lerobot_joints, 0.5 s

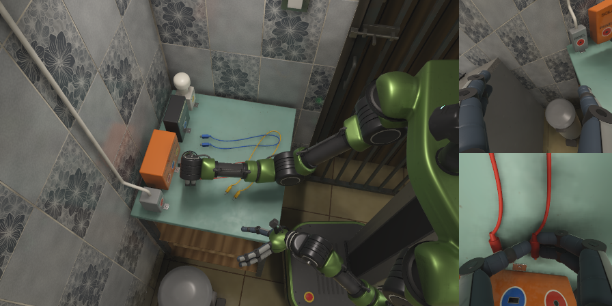R joints -2 31 73 -40 -94 -96, 678 -265 781, 12 1 -99, -8 100 0, 8, tips 0 -14 129, 12 11 131, -12 11 130. L joints -35 -20 143 0 -65 72, 467 54 951, 97 7 -25, -8 -83 -54, 126, tips 0 75 145, 12 -74 147, -12 -74 147. Torso joints 518. Base. Camera 487 353 2156, 2 -46 -89, -100 0 -2
{"right_j1.pos": -2.4, "right_j2.pos": 30.6, "right_j3.pos": 73.4, "right_j4.pos": -39.9, "right_j5.pos": -94.0, "right_j6.pos": -96.3, "right_grip.pos": 7, "right_thumb_x.pos": 0.0, "right_thumb_y.pos": -14.3, "right_thumb_z.pos": 129.0, "right_index_x.pos": 11.5, "right_index_y.pos": 10.6, "right_index_z.pos": 130.6, "right_middle_x.pos": -11.5, "right_middle_y.pos": 11.4, "right_middle_z.pos": 130.5, "left_j1.pos": -35.3, "left_j2.pos": -20.3, "left_j3.pos": 142.5, "left_j4.pos": -0.3, "left_j5.pos": -65.0, "left_j6.pos": 72.5, "left_grip.pos": 100, "left_thumb_x.pos": 0.0, "left_thumb_y.pos": 75.2, "left_thumb_z.pos": 145.4, "left_index_x.pos": 11.5, "left_index_y.pos": -74.1, "left_index_z.pos": 146.5, "left_middle_x.pos": -11.5, "left_middle_y.pos": -74.1, "left_middle_z.pos": 146.5, "t1.pos": 518.1, "forward.pos": 0.0, "left.pos": 0.0, "turn_left.pos": 0.0}

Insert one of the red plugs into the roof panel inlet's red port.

{"right_j1.pos": -2.4, "right_j2.pos": 30.5, "right_j3.pos": 73.2, "right_j4.pos": -39.8, "right_j5.pos": -93.8, "right_j6.pos": -96.2, "right_grip.pos": 0, "right_thumb_x.pos": 0.0, "right_thumb_y.pos": -4.7, "right_thumb_z.pos": 123.4, "right_index_x.pos": 11.5, "right_index_y.pos": 4.5, "right_index_z.pos": 126.7, "right_middle_x.pos": -11.5, "right_middle_y.pos": 3.2, "right_middle_z.pos": 126.5, "left_j1.pos": -35.3, "left_j2.pos": -20.3, "left_j3.pos": 142.6, "left_j4.pos": -0.3, "left_j5.pos": -65.0, "left_j6.pos": 72.5, "left_grip.pos": 100, "left_thumb_x.pos": 0.0, "left_thumb_y.pos": 75.2, "left_thumb_z.pos": 145.4, "left_index_x.pos": 11.5, "left_index_y.pos": -74.1, "left_index_z.pos": 146.5, "left_middle_x.pos": -11.5, "left_middle_y.pos": -74.1, "left_middle_z.pos": 146.5, "t1.pos": 517.9, "forward.pos": 0.1, "left.pos": -0.1, "turn_left.pos": 0.0}
